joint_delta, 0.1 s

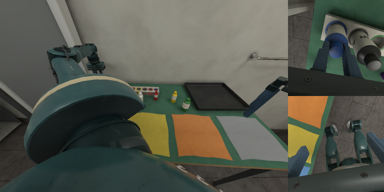R joints 118 13 -84 97 -61 98 -93, 352 15 349, 0 0 -100, 0 -100 0, 110. L joints 73 106 -90 43 105 -82 -4, 100 810 135, -1 0 -100, 87 -50 -1, 25. Torso joints 385. Base. Head 60 41. Camera 71 73 520, 37 65 -66, 87 -50 0

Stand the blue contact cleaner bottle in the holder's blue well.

L500500500500500500499475 B500500500 E499500
